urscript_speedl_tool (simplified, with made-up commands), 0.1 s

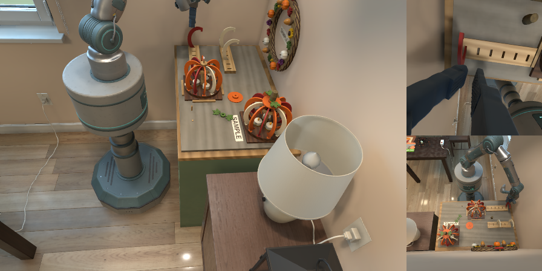R -17 742 1388, -4 100 -1, -7 -1 -100, 13. Base. Camera 1755, 5 77 63, 100 -6 0

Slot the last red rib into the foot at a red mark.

speedl(in_tool([-0.007, -0.066, 0.036, 0.05, -0.03, -0.41]), a=5)
rq_move(218)
set_base([0.000, 0.000, 0.00])
